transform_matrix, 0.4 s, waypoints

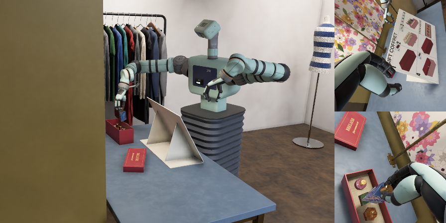R 536 -247 191, -13 -2 -99, 96 25 -14, 11, tips 12 29 104, 17 53 105, 4 52 104. L 452 345 351, -1 0 -100, -40 91 0, 23, tips 12 -22 104, 17 -58 105, 4 -57 105. Base. Camera 1690 1260 707, -69 -67 -27, -71 71 3
right matrix: -0.246 0.960 -0.135 0.536 0.969 0.246 -0.021 -0.247 0.013 -0.136 -0.991 0.191; gripper: 0.011; thumb: 0.012 0.029 0.104; index: 0.017 0.053 0.105; middle: 0.004 0.052 0.104
left matrix: -0.914 -0.405 -0.011 0.452 -0.405 0.914 -0.002 0.345 0.011 0.003 -1.000 0.351; gripper: 0.023; thumb: 0.012 -0.022 0.104; index: 0.017 -0.058 0.105; middle: 0.004 -0.057 0.105
base: 0.000 0.000 0.000

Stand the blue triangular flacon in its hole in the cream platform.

right matrix: 0.190 0.965 -0.180 0.526 0.981 -0.193 0.004 -0.300 -0.030 -0.177 -0.984 0.199; gripper: 0.000; thumb: 0.014 0.041 0.100; index: 0.017 0.043 0.102; middle: 0.004 0.049 0.103
left matrix: -0.914 -0.405 -0.011 0.452 -0.405 0.914 -0.001 0.345 0.010 0.003 -1.000 0.351
